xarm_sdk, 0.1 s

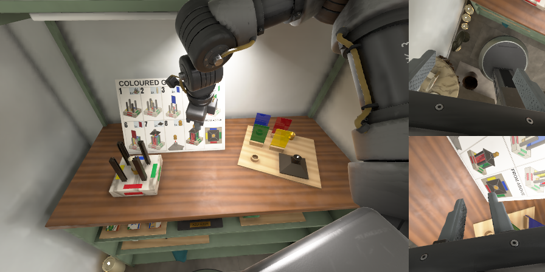R 519 -168 208, 34 -9 -93, 76 -56 34, 32. L 297 272 407, 16 7 -99, -13 -99 -9, 110. Base. Head -21 44. Camera 127 -30 539, 67 -26 -69, -37 -93 0
right.set_servo_cartesian([519.4, -167.7, 208.0, 160.3, -7.1, 55.9])
right.set_gripper_position(246)
left.set_servo_cartesian([297.5, 271.8, 407.1, -175.0, -8.6, -8.4])
left.set_gripper_position(850)
base.move(0.0, 0.0, 0.0)
head.move(-21.4, 43.7)

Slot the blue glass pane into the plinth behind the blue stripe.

right.set_servo_cartesian([520.3, -225.0, 208.8, 159.0, -8.4, 55.6])
left.set_servo_cartesian([297.6, 271.8, 407.0, -174.9, -8.6, -8.4])
base.move(-0.1, 0.0, 0.0)
head.move(-21.3, 43.7)
